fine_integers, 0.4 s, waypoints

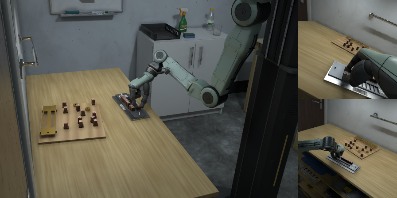R 432 -289 44, 6 26 -96, 99 9 9, 2, tips 20 42 149, 21 72 150, 8 54 76, -14 52 67. Base. Camera 795 1110 774, -26 -86 -43, -96 26 4
43180,-28935,4377,-19997,-22187,-3566,239,1995,4161,14871,2120,7174,15008,848,5447,7601,-1424,5173,6736,0,0,0

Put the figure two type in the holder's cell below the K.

43182,-28945,4167,-20006,-22192,-3566,491,2031,3971,14891,2113,7391,15029,845,5458,7608,-1428,5181,6739,1,1,-1
